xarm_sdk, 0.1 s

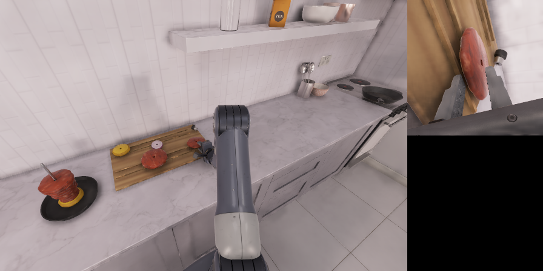R 658 -196 41, 94 -1 -35, 35 0 94, 30. Base. Camera 18 113 701, 69 -36 -63, -46 -89 0
arm.set_servo_cartesian([658.2, -196.0, 41.1, 110.4, 0.0, 89.5])
arm.set_gripper_position(229)
base.move(0.0, 0.0, 0.0)

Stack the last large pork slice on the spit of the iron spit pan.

arm.set_servo_cartesian([659.5, -195.8, 46.0, 110.4, 0.0, 89.4])
base.move(-0.1, 0.2, 0.0)
